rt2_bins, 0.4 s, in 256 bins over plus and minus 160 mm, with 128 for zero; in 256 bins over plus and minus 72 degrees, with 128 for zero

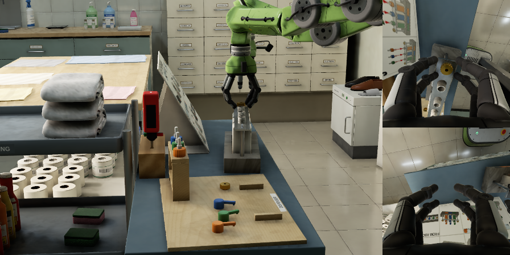R 432 -436 171, 0 0 -100, 0 100 0, 30, tips 18 -23 147, 18 23 147, -18 23 147, -18 -23 147. L 446 -253 143, -1 0 -100, -97 -22 1, 33, tips 19 25 146, 18 -24 147, -18 -24 147, -18 24 146. Base. Camera 433 1471 519, 9 -96 -26, -100 -9 -1

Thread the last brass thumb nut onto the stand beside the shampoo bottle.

0 128 128 128 128 128 128 194 128 128 128 128 128 128 128 128 128 128 128 128 128 128 129 128 128 128 194 128 126 128 128 130 128 128 130 128 128 126 128 128 128 128
